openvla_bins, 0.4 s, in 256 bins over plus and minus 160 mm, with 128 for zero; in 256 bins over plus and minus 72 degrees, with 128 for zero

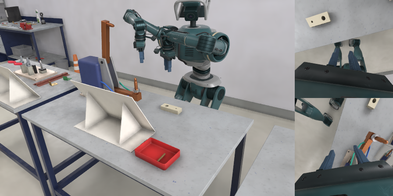R -33 -246 1558, 7 90 44, -6 44 -90, 59. L 127 -180 1519, 6 89 44, -41 -38 83, 30. Base. Camera 710, -6 -90 -44

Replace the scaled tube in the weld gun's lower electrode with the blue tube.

done
